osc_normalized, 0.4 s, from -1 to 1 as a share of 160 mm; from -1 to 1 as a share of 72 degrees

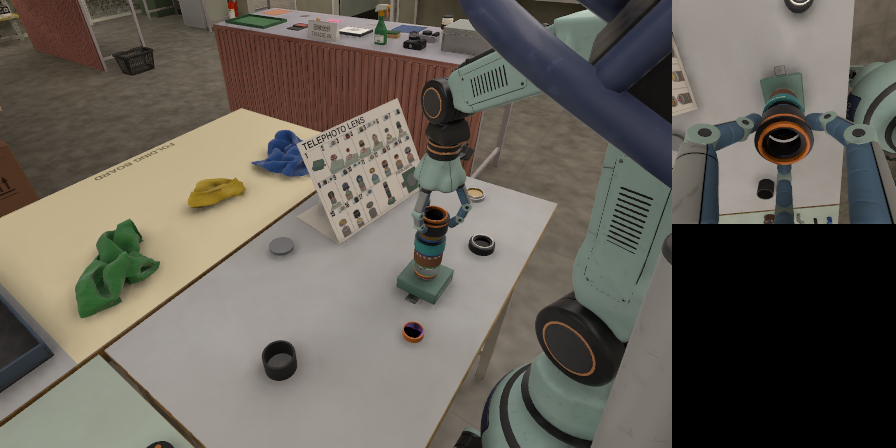R 289 -135 190, 0 0 -100, -78 63 0, 54, tips 0 -36 146, 31 17 146, -30 18 146. Base. Camera 38 500 701, 49 -62 -62, -80 -60 -4

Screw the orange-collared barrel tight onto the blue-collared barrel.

[-0.002, 0.000, -0.052, 0.000, 0.000, 0.000, 0.44, 0.000, 0.000, 0.000, 0.000, 0.000, 0.000, 0.000, 0.000, 0.000, 0.000, 0.000, 0.000]
